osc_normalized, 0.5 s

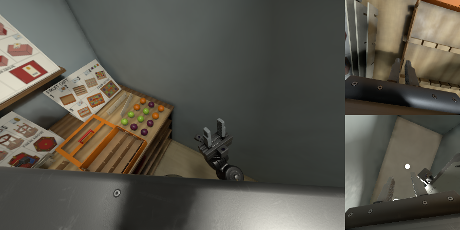R 286 -110 482, 18 30 94, -56 82 -15, 40. L 125 723 82, -1 0 -100, -41 -91 0, 13. Base. Camera 121 4 784, 56 3 -83, 5 -100 0

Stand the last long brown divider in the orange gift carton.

[0.000, 0.000, 0.000, 0.000, 0.000, 0.000, 0.27, -0.002, -0.007, -0.122, 0.000, 0.000, 0.000, 0.76, 0.000, 0.000, 0.000]
